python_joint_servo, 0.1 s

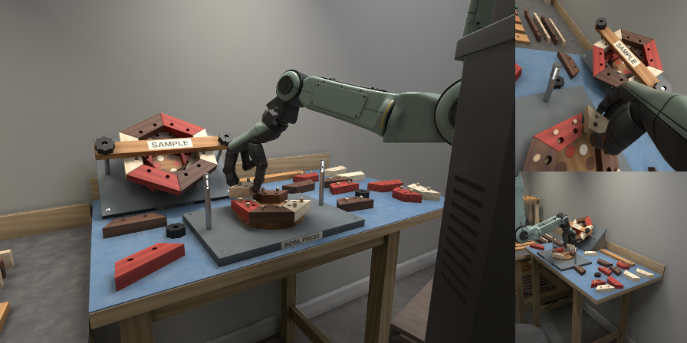R joints -51 -3 107 11 -69 -18, 330 399 90, 0 0 -100, 37 93 0, 36, tips 19 29 148, 31 84 150, 8 84 150, -13 52 67. Torso joints 765. Base. Camera -355 251 281, 96 17 -22, 17 -99 -1
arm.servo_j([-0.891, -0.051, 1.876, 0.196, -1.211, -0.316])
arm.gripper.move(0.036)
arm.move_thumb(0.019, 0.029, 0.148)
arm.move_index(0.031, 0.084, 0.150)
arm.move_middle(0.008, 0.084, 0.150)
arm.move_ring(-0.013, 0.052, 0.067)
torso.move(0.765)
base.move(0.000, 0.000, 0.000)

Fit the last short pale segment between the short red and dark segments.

arm.servo_j([-0.887, -0.057, 1.862, 0.204, -1.194, -0.330])
arm.gripper.move(0.021)
arm.move_thumb(0.024, 0.069, 0.133)
arm.move_index(0.029, 0.063, 0.144)
arm.move_middle(0.007, 0.064, 0.142)
